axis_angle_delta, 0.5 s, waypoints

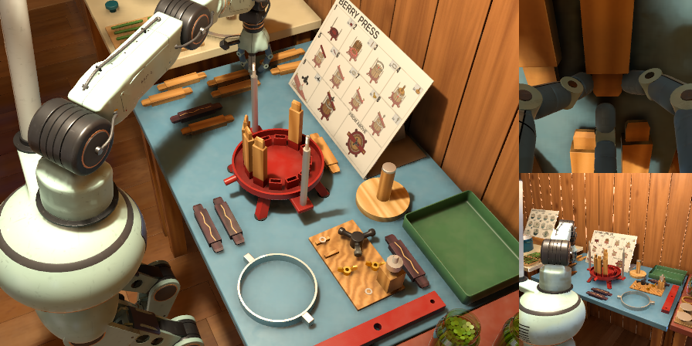R 537 417 16, 0 0 -100, 53 85 0, 24, tips 0 -19 147, 19 11 147, -16 9 146. Base. Camera -53 -915 1136, 28 62 -73, 91 -42 -1

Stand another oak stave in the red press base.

position: 0.0 0.0 1.7; gripper: 0.2; thumb: 0.0 0.7 -0.4; index: -0.8 -0.7 -0.4; middle: 0.8 -0.5 -0.4
base: 0.0 0.0 0.0
